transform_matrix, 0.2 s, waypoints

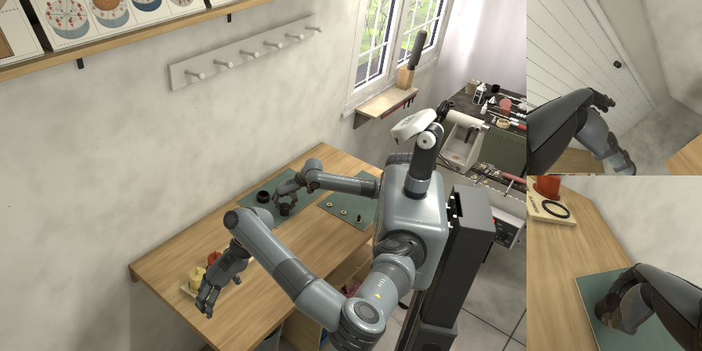R 469 -384 933, -1 -1 -100, 100 10 -1, 34, tips 18 21 123, 26 72 125, 6 72 123, -14 43 57. L 506 339 1231, 0 -1 -100, -56 -83 0, 96, tips 17 13 122, 29 -106 123, 6 -107 125, -18 -107 121. Camera 236 1042 2169, 18 -78 -60, -97 -24 2
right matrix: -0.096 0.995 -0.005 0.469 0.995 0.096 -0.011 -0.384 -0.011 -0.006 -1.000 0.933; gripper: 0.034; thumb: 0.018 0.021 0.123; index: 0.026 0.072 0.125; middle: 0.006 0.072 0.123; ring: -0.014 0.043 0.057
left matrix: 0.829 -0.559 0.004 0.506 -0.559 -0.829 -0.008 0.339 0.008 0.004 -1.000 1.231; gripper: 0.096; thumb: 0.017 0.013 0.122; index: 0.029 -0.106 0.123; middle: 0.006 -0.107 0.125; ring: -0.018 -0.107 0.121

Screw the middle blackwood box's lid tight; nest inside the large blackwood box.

right matrix: -0.567 0.824 0.003 0.470 0.824 0.567 -0.004 -0.385 -0.005 0.000 -1.000 0.935; gripper: 0.019; thumb: 0.023 0.057 0.110; index: 0.024 0.052 0.119; middle: 0.006 0.055 0.118
left matrix: 0.829 -0.559 0.003 0.507 -0.559 -0.829 -0.008 0.339 0.007 0.005 -1.000 1.230
